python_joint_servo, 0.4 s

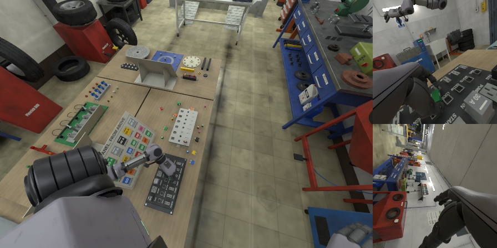R joints -11 52 135 154 46 -163, 508 -376 1269, 72 -62 -30, 67 53 52, 96, tips 15 -12 123, 26 105 124, 5 106 125, -16 106 122, -40 102 103. L joints -30 18 108 71 -76 -76, 171 185 894, -19 -31 -93, -31 92 -25, 22, tips 15 -21 124, 23 -72 126, 5 -43 74, -11 -40 66, -27 -38 60. Torso joints 667. Base. Camera 201 51 1763, 31 38 -87, 78 -63 0
right.servo_j([-0.199, 0.899, 2.351, 2.692, 0.806, -2.846])
right.gripper.move(0.096)
right.move_thumb(0.015, -0.012, 0.123)
right.move_index(0.026, 0.105, 0.124)
right.move_middle(0.005, 0.106, 0.125)
right.move_ring(-0.016, 0.106, 0.122)
right.move_little(-0.040, 0.102, 0.103)
left.servo_j([-0.522, 0.316, 1.889, 1.240, -1.331, -1.322])
left.gripper.move(0.022)
left.move_thumb(0.015, -0.021, 0.124)
left.move_index(0.023, -0.072, 0.126)
left.move_middle(0.005, -0.043, 0.074)
left.move_ring(-0.011, -0.040, 0.066)
left.move_little(-0.027, -0.038, 0.060)
torso.move(0.667)
base.move(0.000, 0.000, 0.000)

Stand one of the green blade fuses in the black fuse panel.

left.servo_j([-0.517, 0.312, 1.878, 1.236, -1.330, -1.330])
left.gripper.move(0.021)
left.move_thumb(0.015, -0.021, 0.125)
left.move_index(0.023, -0.070, 0.126)
left.move_little(-0.027, -0.038, 0.059)
